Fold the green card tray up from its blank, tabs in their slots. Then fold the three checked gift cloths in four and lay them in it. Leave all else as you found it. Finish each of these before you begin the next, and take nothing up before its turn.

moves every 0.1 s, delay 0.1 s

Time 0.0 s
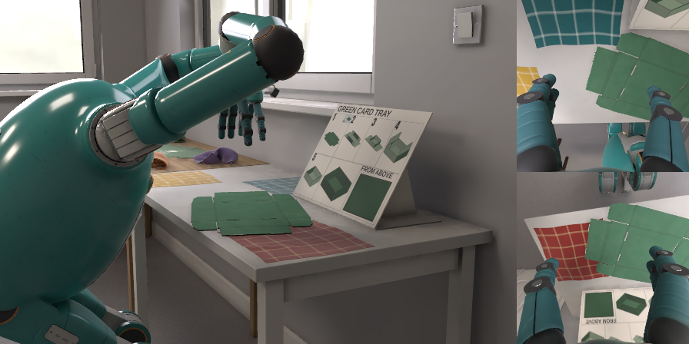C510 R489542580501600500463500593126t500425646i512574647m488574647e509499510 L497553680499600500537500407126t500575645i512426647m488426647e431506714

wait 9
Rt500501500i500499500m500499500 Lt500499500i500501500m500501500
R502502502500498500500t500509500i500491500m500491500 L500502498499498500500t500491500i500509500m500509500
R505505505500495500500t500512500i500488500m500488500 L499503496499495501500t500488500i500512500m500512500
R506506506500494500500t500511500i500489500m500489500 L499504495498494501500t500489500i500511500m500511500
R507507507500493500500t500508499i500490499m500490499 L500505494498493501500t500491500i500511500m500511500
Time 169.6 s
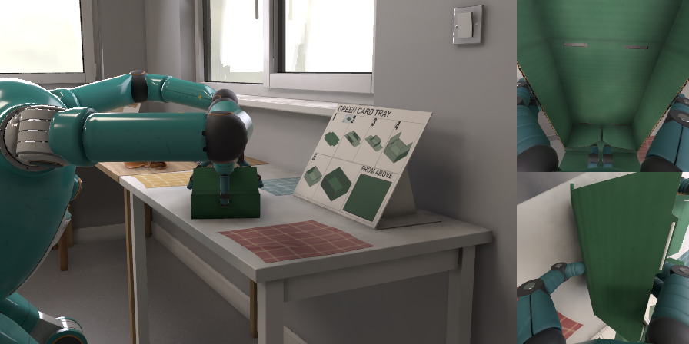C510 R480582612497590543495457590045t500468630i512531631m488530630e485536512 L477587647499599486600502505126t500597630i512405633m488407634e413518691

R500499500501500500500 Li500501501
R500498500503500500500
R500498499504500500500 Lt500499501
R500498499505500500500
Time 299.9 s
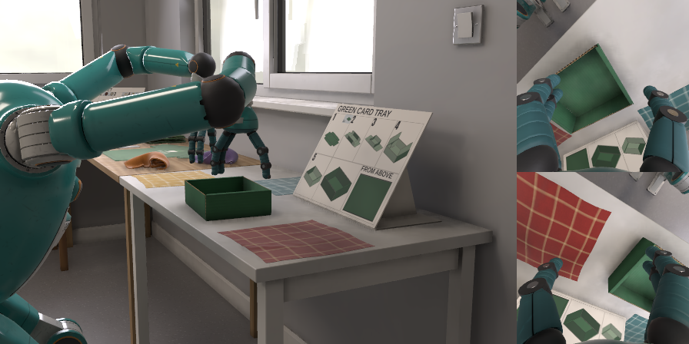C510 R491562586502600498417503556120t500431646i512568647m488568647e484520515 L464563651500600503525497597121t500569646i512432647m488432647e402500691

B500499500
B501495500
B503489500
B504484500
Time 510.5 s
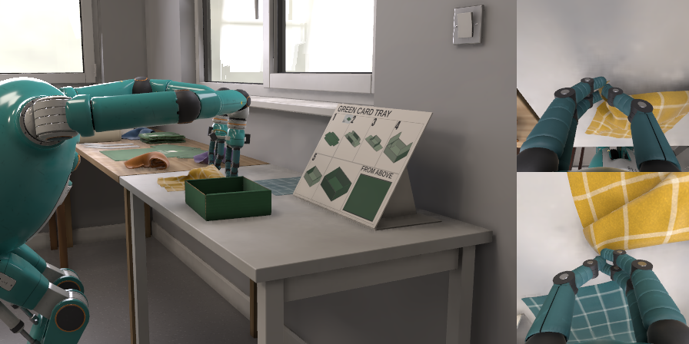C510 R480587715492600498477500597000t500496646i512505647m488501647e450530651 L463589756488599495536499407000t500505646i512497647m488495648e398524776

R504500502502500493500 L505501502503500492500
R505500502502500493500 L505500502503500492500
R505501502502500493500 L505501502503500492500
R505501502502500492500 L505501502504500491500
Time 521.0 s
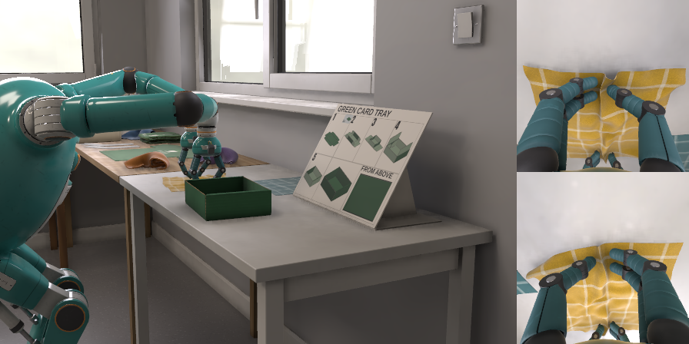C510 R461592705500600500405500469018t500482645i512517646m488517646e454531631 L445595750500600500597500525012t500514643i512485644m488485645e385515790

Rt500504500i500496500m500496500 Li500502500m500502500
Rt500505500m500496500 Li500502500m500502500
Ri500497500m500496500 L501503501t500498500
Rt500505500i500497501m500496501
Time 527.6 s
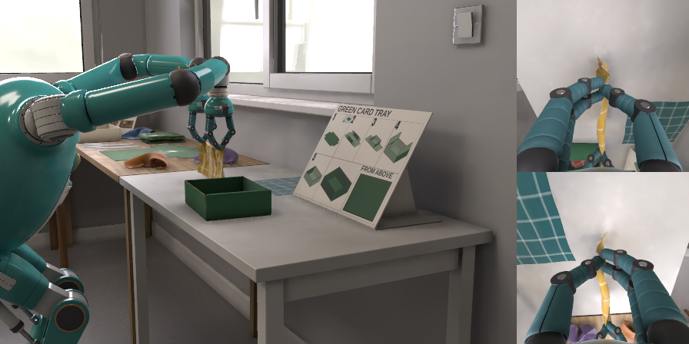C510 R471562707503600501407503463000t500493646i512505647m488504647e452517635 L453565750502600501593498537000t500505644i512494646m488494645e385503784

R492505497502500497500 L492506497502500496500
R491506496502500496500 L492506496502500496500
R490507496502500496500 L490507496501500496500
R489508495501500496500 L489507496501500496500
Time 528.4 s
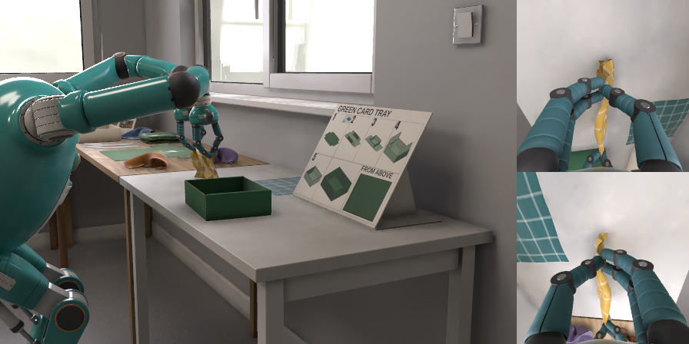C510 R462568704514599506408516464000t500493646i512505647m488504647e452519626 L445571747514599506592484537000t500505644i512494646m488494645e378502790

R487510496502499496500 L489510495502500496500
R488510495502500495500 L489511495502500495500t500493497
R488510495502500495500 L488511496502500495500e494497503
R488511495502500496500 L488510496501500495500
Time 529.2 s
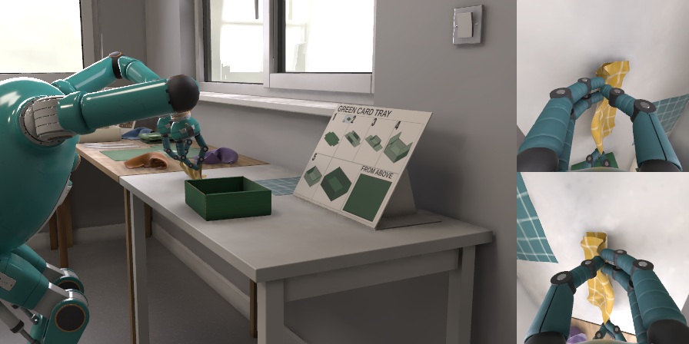C510 R453577700528595511411530465000t500493646i512505647m488504647e453521621 L435579743528595511589470535000t500505644i512494646m488494646e374502793

R489510495502500496500 L489510496502500495500
R489511496501500496500 L489510496502500496500
R489510496501500496500 L490510496501500497500
R489509496501500496500 L491510496501500497500
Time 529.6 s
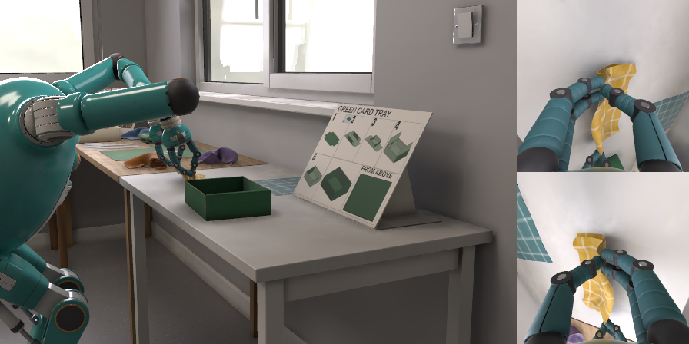C510 R448582698534593514413537466000t500493646i512505647m488504647e453523620 L430584741535593514586463534000t500505644i512494646m488494645e374503794

R490509496502500497500 L491509496502500497500
R491508496502500497500e500502501 L491508496502500497500
R492507496501500497500e500500502 L491508496501500497500
R492507498501500497500 L492507497501500497500
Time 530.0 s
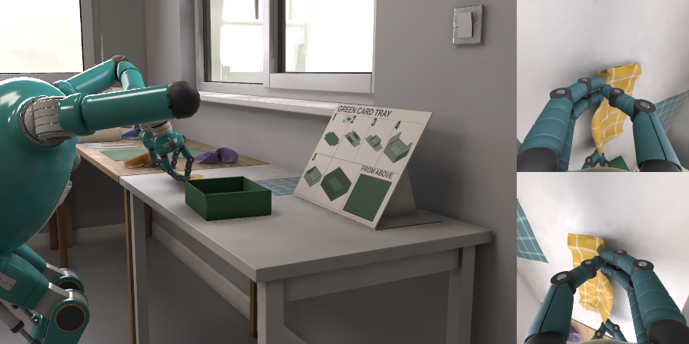C510 R444585696539591516416542467000t500493646i512505647m488504647e453524620 L426588739539591516584458533000t500505644i512494646m488494645e376505793

R492507497501500497500 L493506497501500497500
R493507497 L494507497501500497500
R495505498501500498500 L495505498
R497503499 L496503499500500499500
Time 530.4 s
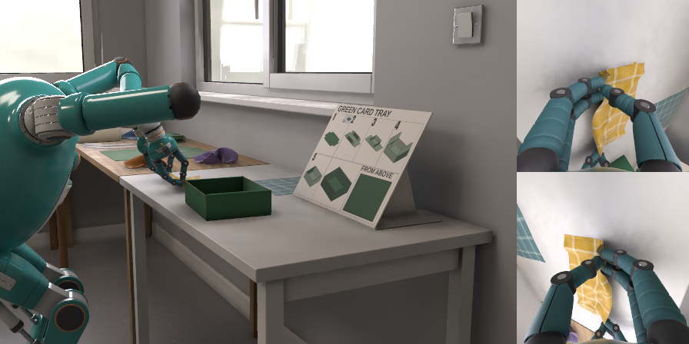C510 R441588695543589517417546467000t500493646i512505647m488504647e454526622 L423591738543589517582454533000t500505644i512494646m488494645e378507793

hold
hold
hold
R500499500t500510495i500493496m500493496 Lt500495497i500504498m500504498
Rt500497498i500505499m500505499 L500499500t500507500i500494500m500493500
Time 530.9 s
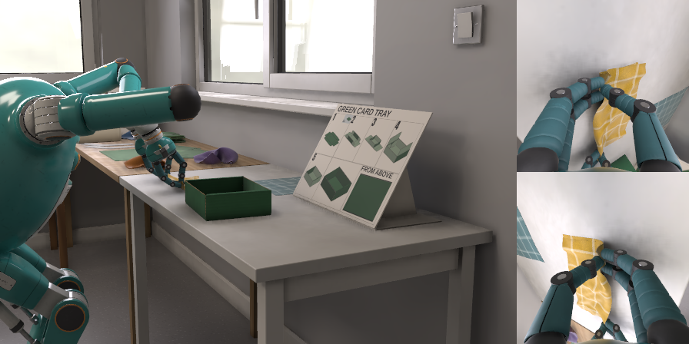C510 R440589695544588518418547468000t500493646i512505647m488504647e454526622 L422591738544588517582453533000t500505644i512494646m488494645e378507793

R500499500t500483500i500518500m500519500 Lt500520502i500482501m500482501
R499498499t500478500i500522500m500523500 L499498500t500524502i500478501m500478501e499496498
Rt500480501m500520500
R499497499t500490500 L499497499
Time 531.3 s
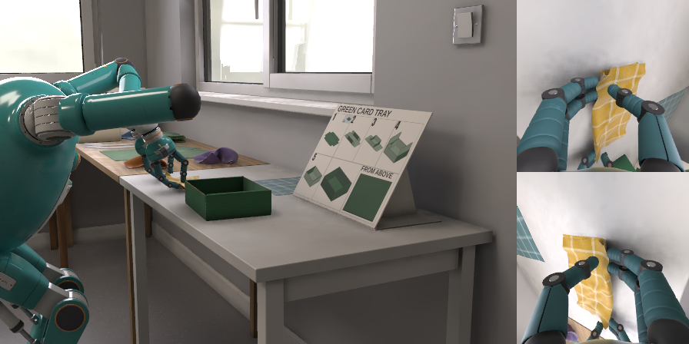C510 R440588695544588518418547468019t500481645i512518647m488517647e454526622 L422591738544588518582453533022t500520645i512481646m488481646e378506793

R495490498 L495491497t500503500
R491483497 L491483496i500499500
R492482498499501502500 L491481497500501502500
R495484499499503504500 L495483498500503504500
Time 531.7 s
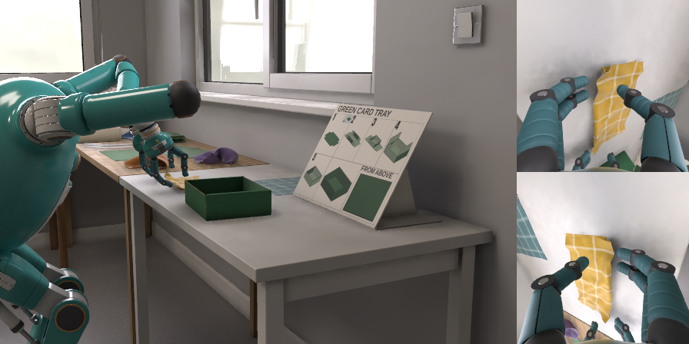C510 R438584694544588518418547468040t500471646i512528646m488528646e453524622 L420587737544588517582453533040t500529645i512472646m488472646e376504793

R499485500499505506500 L499486499499506506500
R500486501498507508500 L502487500499507508500e488490503
R501487503498508509500 L504487501499508510500
R502488503498509510500 L506487501499508510500
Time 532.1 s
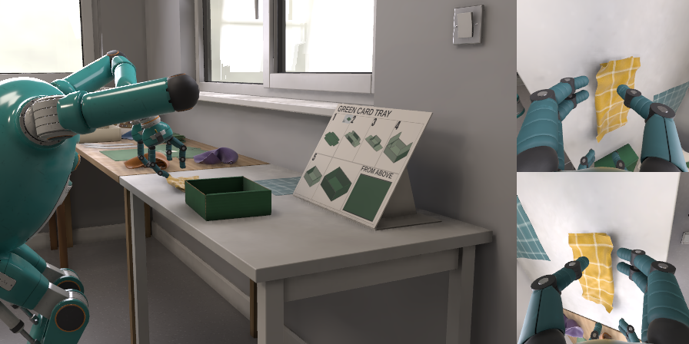C510 R436578693537592513412540473040t500471646i512528646m488528646e453520622 L419580736538592514588460527041t500529645i512472646m488472646e372500794

R504488504498509510500 L508488501498509510500
R504489505499509510500 L511490501498509510500
R505491506499509510500e499496503 L514491502498509510500
R507493507498509510500e499496506 L517492503498509510500
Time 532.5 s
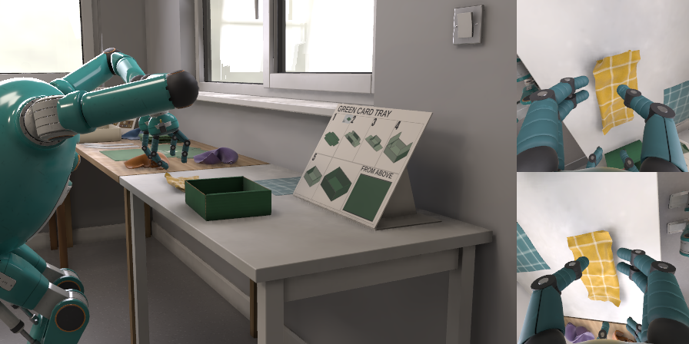C510 R437573695524597507405525484040t500471646i512528646m488528646e452518622 L422575737525597507595475516041t500529645i512472646m488472646e370498794

R509495508498508509500 L520494504498509510500
R510496509498507509500 L523496506499508509500
R511497509499507508500 L526497506499507508500
R511498508499507507500 L526498506499507508500
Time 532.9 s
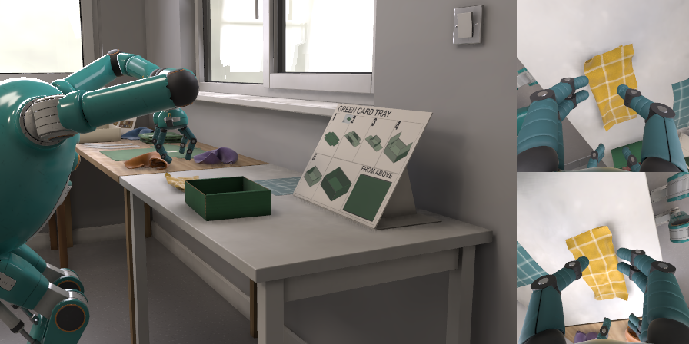C510 R440570698511599502401511496040t500471646i512528646m488528646e452517625 L430573738511599502599489504041t500529645i512472646m488472646e375500792

R511499508499506507500 L525499506499506507500
R510499507499505506500 L522499506499505505500e515503488
R506500505 L513499504
L504500501
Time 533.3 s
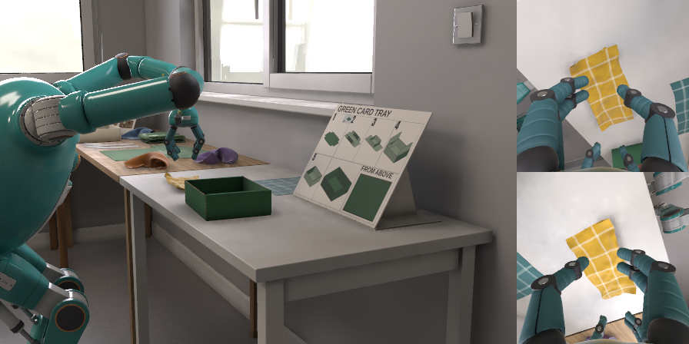C510 R445569702500600500400500505040t500471646i512528646m488528646e453519628 L441572741500600500600500495041t500529645i512472646m488472646e382503787

L500500500501500500500
L500500500
hold
R500500500500501500500t500501500 L501500500
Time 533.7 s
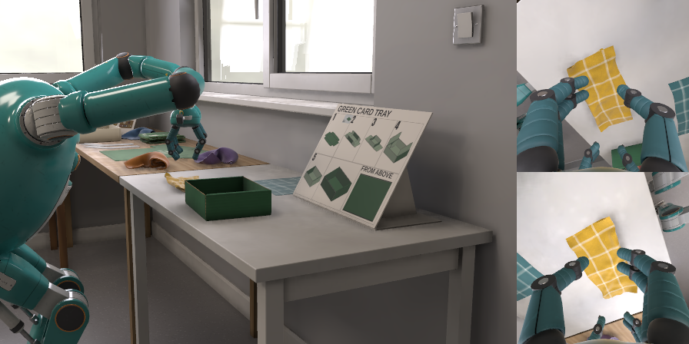C510 R445570702500600500400500505040t500471646i512528646m488528646e453519629 L442572741500600500600500494041t500529645i512472646m488472646e383503786

R498500501500504500500t500504499i500497500m500497500 L503501499500503500500t500496499i500503499m500503499
R495501502501506500500t500501500i500500501m500500501 L506502498500507500500t500499500i500500501m500500501
R493503504501508500500i500499500m500499500 L507503497500509500500t500496499i500503500m500503500
R493503504501510500500 L508503496499510500500t500501501i500500501m500500501
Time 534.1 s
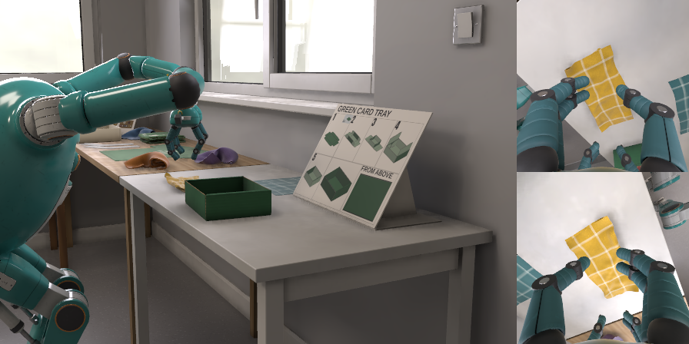C510 R444570702500600500401500510037t500473645i512527647m488527647e453519629 L443572741500600500599500489037t500527645i512473646m488473646e384503785

R493503504500512499500 L509503496499511500500
R492504505500513499500 L509503495500512500500i500499500
R492505506501513500500 L508504494500513499500
R493505507502514500500 L507505493499514499500
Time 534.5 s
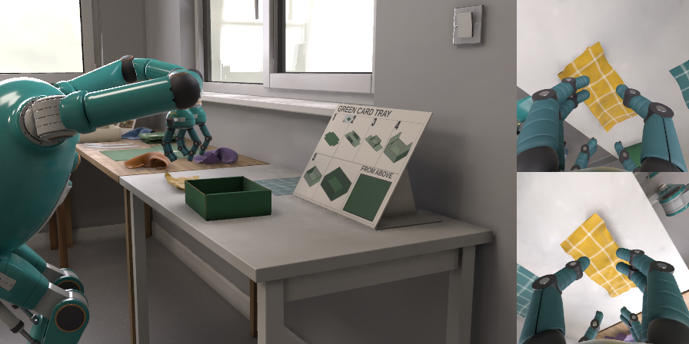C510 R441571705501600501404501527037t500472645i512527647m488527646e452519631 L447574739500600500596500473038t500528646i512473647m488473647e387505783

R495505507501515500500e499497505 L507506493499515500500
R496506508501515499500 L506505492500515500500
R496506509501515499500 L505506492500515500500
R496506509501516499500 L505506491500516500500
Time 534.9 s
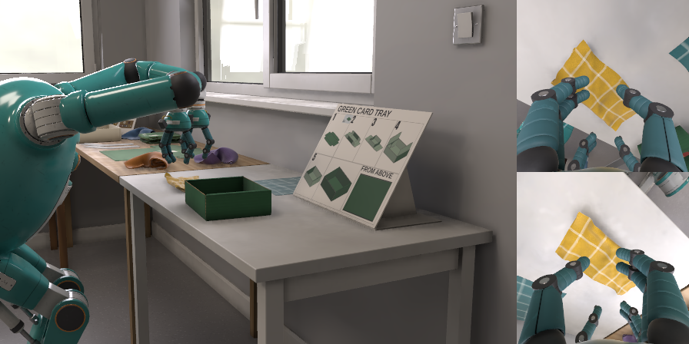C510 R439573708502600503412500547037t500472645i512527647m488527646e452519633 L450576735500600499588500452039t500528646i512473647m488473647e390508781

R497506509501516499500 L505507491500516500500
R497507510501516499500 L505507491500516500500
R497507509501515500500 L504507492500515500500
R497507508501515500500 L503507492500515500500
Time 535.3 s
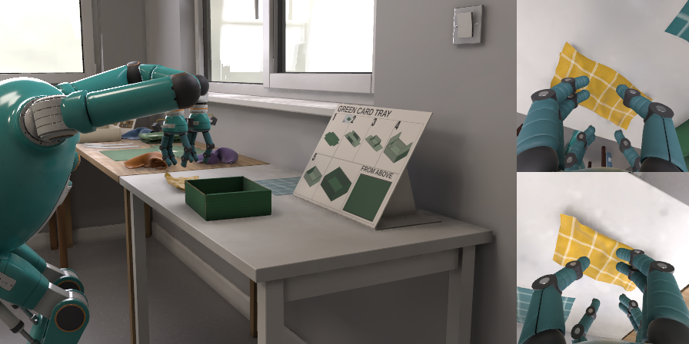C510 R437576712504600504426501567037t500472645i512527647m488527646e452520637 L452579732499600499574500433039t500528646i512473647m488473647e393511778

R498507508501515499500 L503506493500514500500
R500507508501515499500 L502506493500514500500
R501507507501513499500e498499508 L500507493499514501500
R502507507500512499500 L499507493499513501500
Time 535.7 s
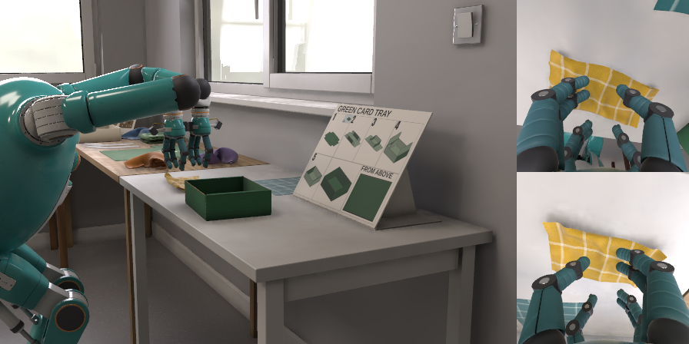C510 R437579715506600504443500582037t500472645i512527647m488527646e451521641 L453582728499600499558500418039t500528646i512473647m488473647e396513776

R502507506500512499500 L499508494500511500500
R502509505501511499500 L499509495500510500500
R502512504501509499500 L499512496500510500500e502503498
R502512503500508499500 L499512497500508500500
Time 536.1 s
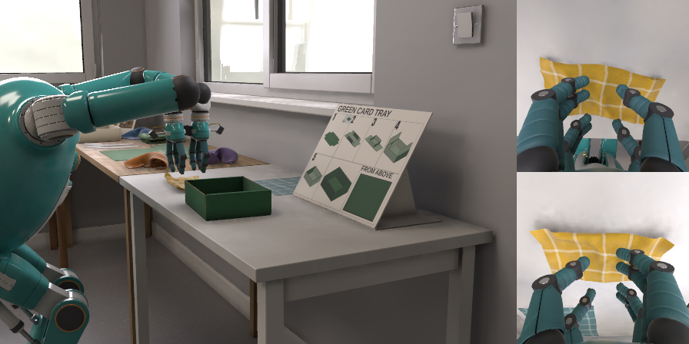C510 R437583718508600503458500591037t500472645i512527647m488527646e451521644 L452585726498600498543500409039t500528646i512473647m488473647e397516775

R501508502500505500500 L500508498500505500500
hold
L500500500
hold
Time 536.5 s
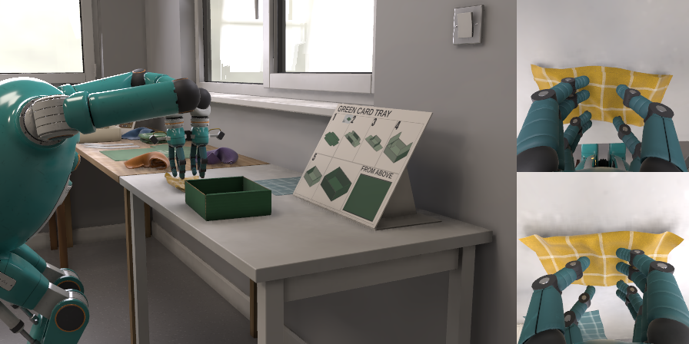C510 R438586719508600503465500594037t500472645i512527647m488527646e451523645 L452589725497600499535500406039t500528646i512473647m488473647e398517774

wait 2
R500502500 L500502500
R500505500 L500505500
R499508500 L499508500
R499509500 L499509499
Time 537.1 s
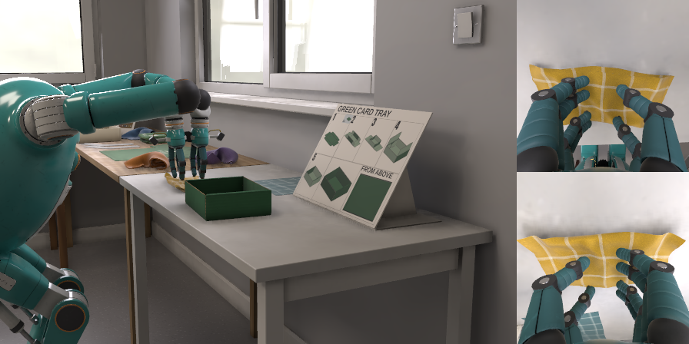C510 R438588719508600503465500594037t500472645i512527647m488527646e451524645 L452590725498600499535500406039t500528646i512473647m488473647e398517774

R500509500 L500509499
R500509500 L500509499
R500509500 L500508500
R499509499 L499508500
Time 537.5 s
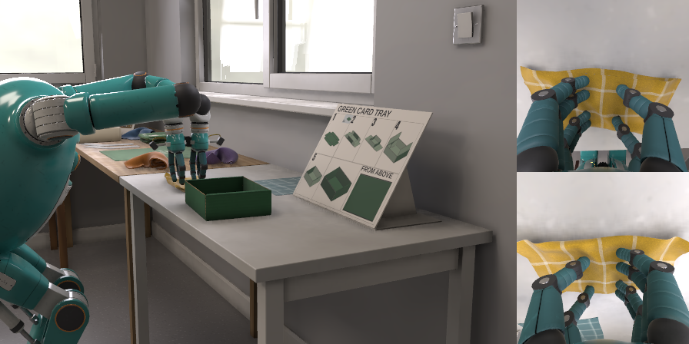C510 R438591719508600503465500594037t500472645i512527647m488527646e451526646 L452594724497600499535500406039t500528646i512473647m488473647e399519774

R500508499 L499507500
hold
R500505499i500502501 L500505500
hold
R500504499i500502502 L500504500
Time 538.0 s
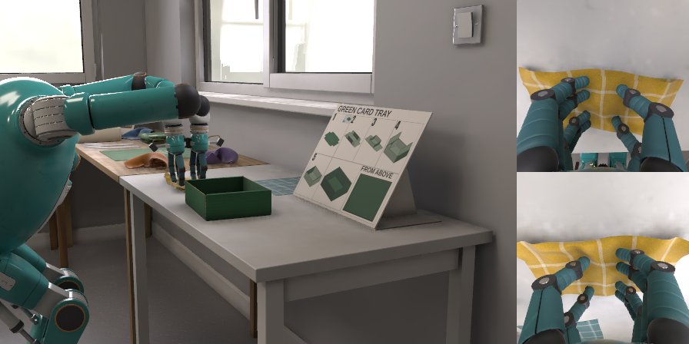C510 R437592719508600504465499594037t500472645i512526646m488527646e451527645 L452594725498600499535500406038t500528646i512473646m488473647e399520774

Rt500499500 Lt500500499i500500501
Lm500499500
Ri500503502
hold
Rt500505500i500497501m500495500 Lt500496501i500504501m500505500
Ri500496500
L500503500i500504500
Rt500505500i500496500m500495500 Lt500495500i500505500m500505500
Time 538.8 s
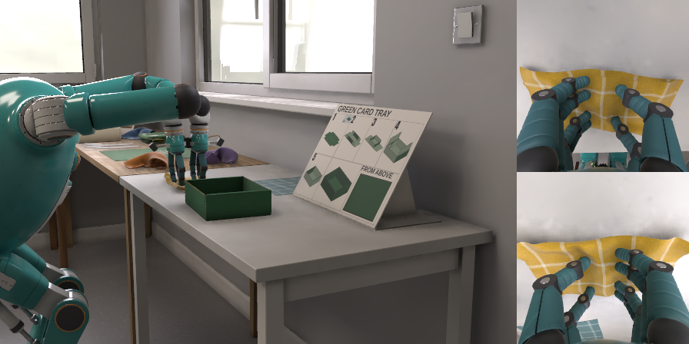C510 R437592719508600504465499594033t500475645i512525646m488524646e451527645 L452594725498600499535500406034t500526646i512474646m488476647e399520774

Rm500495500 Lt500494500i500505500m500505500
R501503499t500505500i500497501 Lm500505500
Rt500505500i500497501m500495500 Lt500494500i500504501m500505500
Rt500505500i500497501m500495500 Lt500494500i500504501m500505500
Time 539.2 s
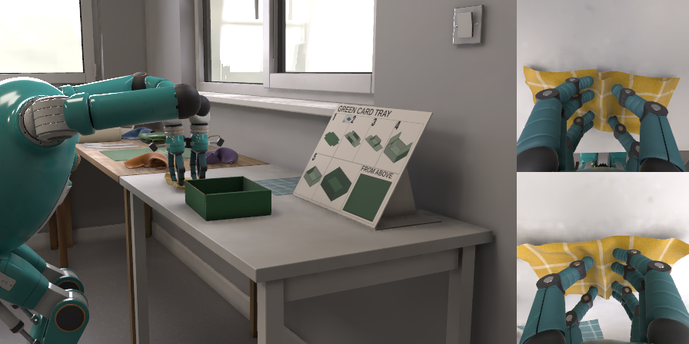C510 R437592719508600504465500594024t500479645i512521646m488519646e451527645 L452594724498600499535500406023t500520646i512479646m488481647e399520774

Rt500505500i500496501 Lt500494500i500504501m500505500
R501504499t500505500m500495500 Lt500494500i500505500m500505500
Rt500505500i500496500m500495500 Lt500494500i500505500m500505500
Rt500505500i500496500m500495500 Lt500494500i500505500m500505500
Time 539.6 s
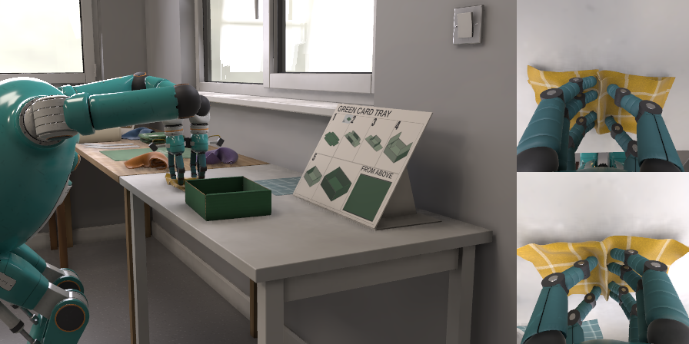C510 R437592719508600504465499594014t500485645i512518646m488514646e451527645 L452594725498600499535500406012t500514646i512484646m488486647e399520774

Rt500505500m500495500 Lt500494500m500505500
Rt500505500i500497501m500495500 Lt500494500i500504501m500505500
Rt500505500i500497501m500495500 Lt500494500i500504501m500506500
Rt500505500i500497501m500495500 Lt500499499i500505500m500506499
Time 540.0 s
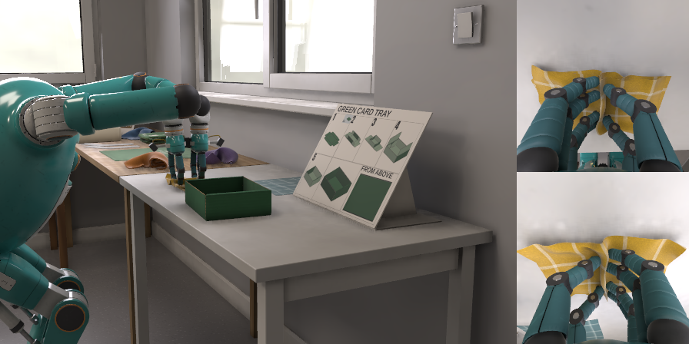C510 R437592719508600503465500594005t500489646i512514646m488509647e451527645 L452594724498600499535499406003t500509646i512487647m488490647e399520774

R500504499t500506499i500496500m500494499 Li500507499m500507499
R500504499t500501499i500495500m500493499 L499504500i500502499m500508499
Ri500495500m500497499 Lt500497499i500502499m500503499
R500503500i500495500 L500503500t500493497i500504498m500504497
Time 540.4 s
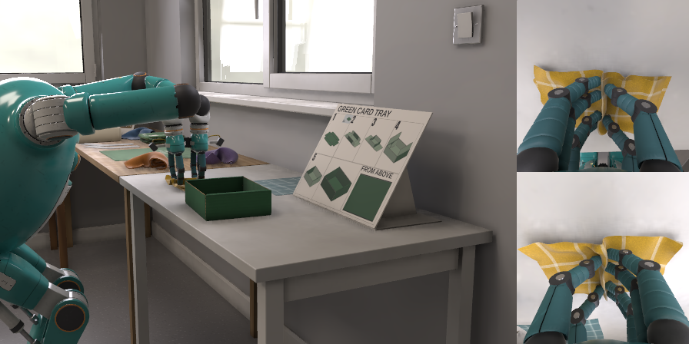C510 R437592719509600503465500594002t500490646i512511647m488508648e451527645 L452594725498600499535500406002t500511647i512490647m488493648e399520774

Ri500495500 Lt500489496i500506498m500506497
Ri500495500 Lt500488495i500508497m500508496
R501504499i500495500 Lm500508497
Ri500494500
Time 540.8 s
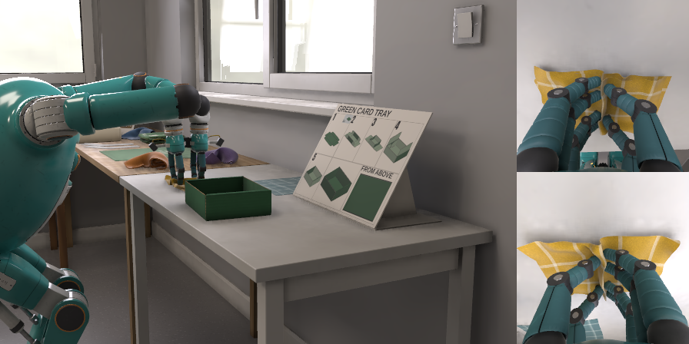C510 R437592719508600504465500594002t500488646i512507647m488507648e451527646 L452594724498600499535499406001t500509646i512490647m488493647e399520774

Rt500504498i500498499m500496498
Rt500508497i500496498m500493497 L500504500
Rt500511496i500494497m500491497
R500503499m500491497
R500503499t500510496m500492497 L500503501
R500504499
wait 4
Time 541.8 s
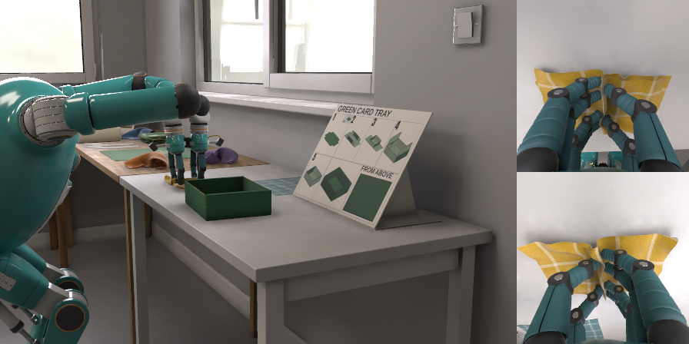C510 R437592719509600504465500594000t500489646i512505646m488506647e451527646 L452594724498600499535499406001t500509646i512490647m488493647e399520774

R500500499t500512494i500492496m500490495 L500500501t500486494i500510497m500510496
R500497499t500513494i500491496m500489495 L500497501i500510496
R500494500 L501493500t500486493m500510495
R500491500 L500490500
R500488500 L500489500
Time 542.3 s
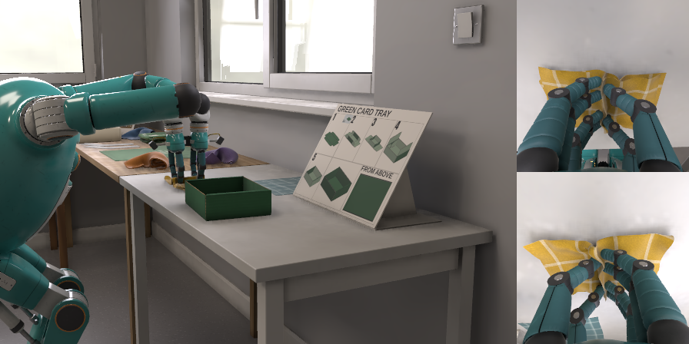C510 R437590719509600503465500594000t500490646i512505646m488505647e451526645 L452592724497600499535500406000t500509646i512490647m488493647e398519775

R500488500 L500489500
R500488500 L500488500m500510496
R500487500 L500486500
R500486500 L500485500
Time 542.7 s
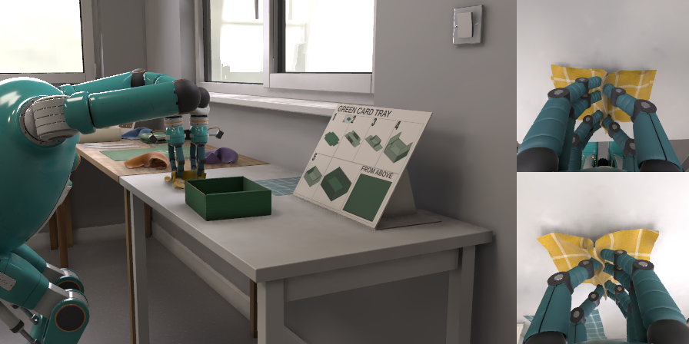C510 R437585719508600503465500594000t500490646i512505646m488505647e451524645 L452587724498600499535500406000t500509646i512490647m488493647e398517775

R500486500 L500486500
R501486500 L500486500
R501485500 L500485500
R500484500 L500484500
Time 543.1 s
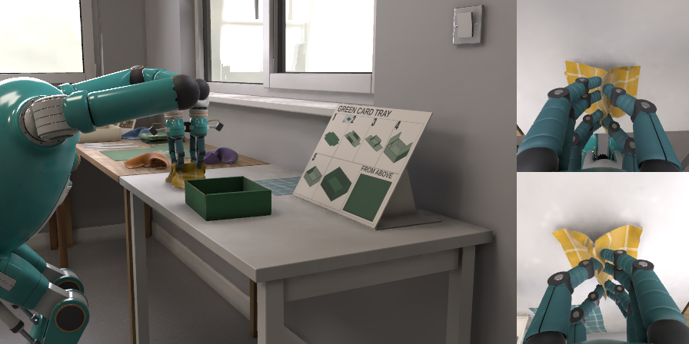C510 R438579719508600503465500594000t500490646i512505646m488505647e451521645 L452581724498600499535500406000t500509646i512490647m488493647e397514774

R500484500 L500484500
R500484500e498490499 L500484500
R501484499e497487499 L500484500
R501483499e497488500 L500483499
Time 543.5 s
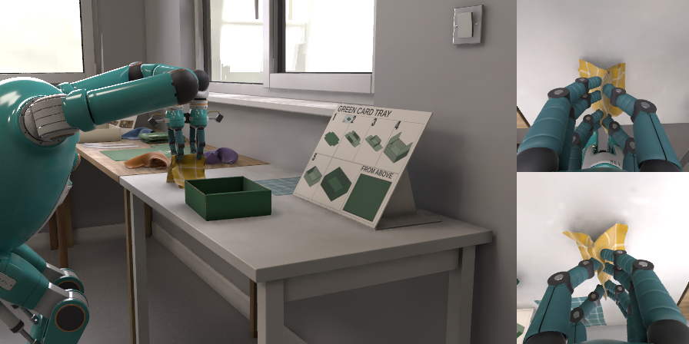C510 R438571719508600503465500594000t500490646i512505646m488505647e450517645 L452574724498600499535500406000t500509646i512490647m488493647e396511774

R500484499e498492499 L500484499
R500483500 L501483498
R501484499 L501485498
R501483499 L501484499
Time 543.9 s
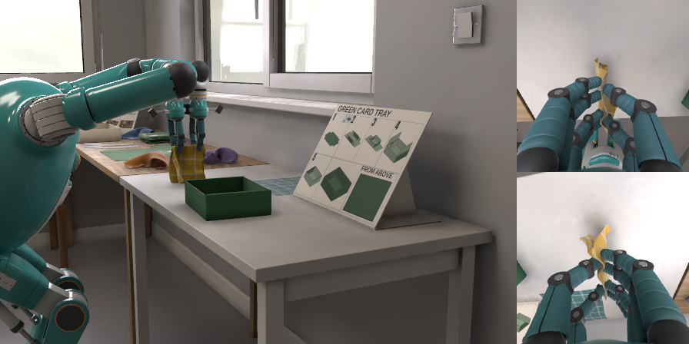C510 R438564718508600503465500594000t500490646i512505646m488505647e449513644 L452566724498600499535500406000t500509646i512490647m488493647e396508773

R501484499 L500484499
R501485498 L500484498
R501485498 L501485498
R501485498 L501485498
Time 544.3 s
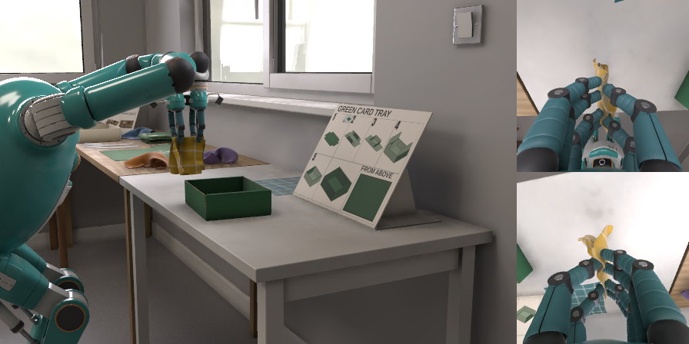C510 R438557718508600503465500594000t500490646i512504646m488505647e448510644 L452560723498600499535500406000t500509646i512490647m488493647e395505771

R501486499 L501485498e498490495
R501487499 L501486498
R501487498 L501487498
R501488498 L500488498
